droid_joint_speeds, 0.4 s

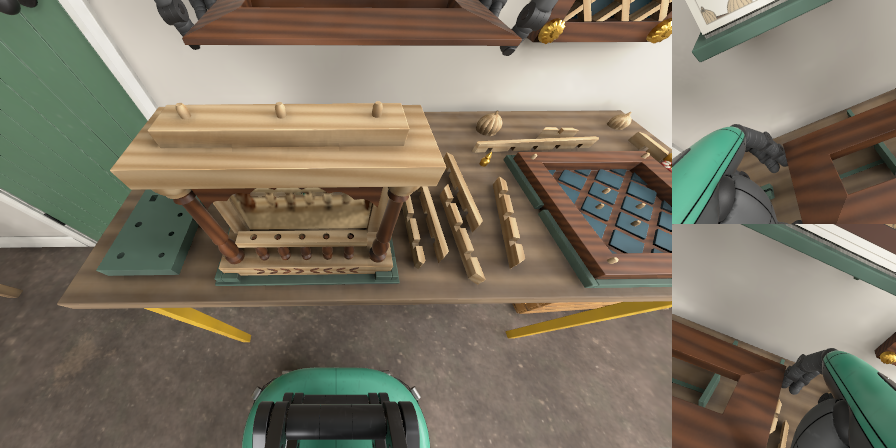R joints 115 59 -58 116 -97 94 -115, 520 -170 272, 3 26 -96, 100 -9 1, 65, tips 13 8 124, 22 88 125, 7 89 125, -10 41 63, -21 40 57. L joints 126 56 -70 114 85 -91 70, 521 143 274, 3 -26 -97, -99 -11 0, 56, tips 13 -14 125, 22 -84 126, 6 -85 125, -10 -40 60, -21 -40 54. Torso joints 114. Base. Head 0 38. Camera 215 0 349, 56 0 -83, 0 -100 0

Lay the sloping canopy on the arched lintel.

[0.06, -0.03, 0.05, 0.16, 0.06, 0.11, 0.20, 0.29, -0.001, -0.004, 0.000, 0.000, 0.000, 0.000, 0.000, 0.000, 0.000, 0.000, 0.000, 0.003, 0.001, -0.003, 0.003, 0.02, 0.16, 0.10, 0.14, 0.11, -0.07, 0.00, 0.32, 0.001, 0.007, -0.001, 0.000, -0.005, 0.000, 0.000, -0.003, 0.000, 0.000, -0.002, 0.004, -0.002, 0.001, 0.005, 0.000, 0.000, 0.000, 0.000, 0.00, 0.00]
